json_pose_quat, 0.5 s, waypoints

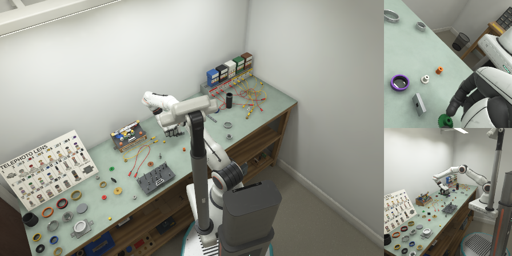R 617 166 869, 3 1 -100, -81 -59 -3, 10, tips 25 44 154, 26 86 157, 9 63 91, -14 60 81, -31 59 74. Base. Camera -545 270 2110, 68 -14 -72, -27 -96 -7
{"arm": {"position": [0.617, 0.166, 0.869], "rotation": [0.011, -0.891, 0.454, -0.011], "gripper": 0.010, "thumb": [0.025, 0.044, 0.154], "index": [0.026, 0.086, 0.157], "middle": [0.009, 0.063, 0.091], "ring": [-0.014, 0.060, 0.081], "little": [-0.031, 0.059, 0.074]}, "base": [0.000, 0.000, 0.000]}

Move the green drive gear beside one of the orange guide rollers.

{"arm": {"position": [0.545, 0.180, 0.847], "rotation": [0.000, -0.890, 0.455, -0.001], "gripper": 0.000, "thumb": [0.025, 0.047, 0.153], "index": [0.026, 0.082, 0.155], "middle": [0.009, 0.063, 0.092], "little": [-0.030, 0.058, 0.075]}}
